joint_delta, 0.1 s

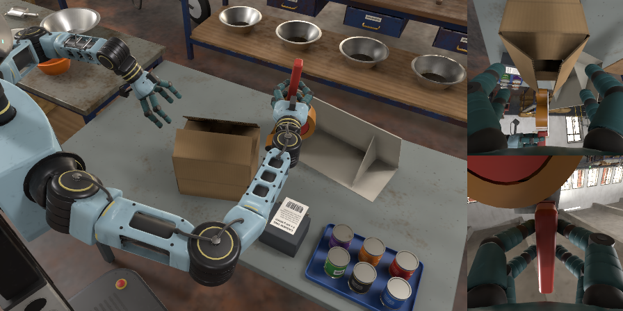R joints 67 66 -69 89 -8 15 3, 672 -256 1202, 80 60 0, -60 80 7, 15, tips 19 -15 130, 19 17 131, -19 17 130, -19 -15 131. L joints 76 48 -74 123 71 -66 -68, 464 39 1079, 36 -47 -81, 80 60 1, 95, tips 18 56 131, 19 -56 131, -19 -56 131, -19 56 131. Torso joints 764. Base. Camera -2 -760 1839, 46 51 -73, 73 -68 -1

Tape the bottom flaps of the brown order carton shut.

R405462568469524516418485t500520491i500465478m501466480r500534479 L444450469446395589515501t500500500i500500500m500500500r500500500 B500500500
